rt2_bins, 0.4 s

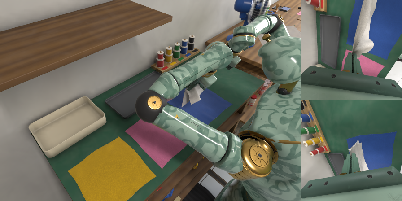R 493 -88 956, 42 -1 -91, -91 0 -42, 3. L 491 90 952, 43 0 -91, -91 1 -43, 3. Base. Camera 137 638 1480, 53 -49 -69, -68 -73 0

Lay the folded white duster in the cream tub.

0 128 128 128 128 128 128 246 128 128 128 128 128 128 246 143 228 128
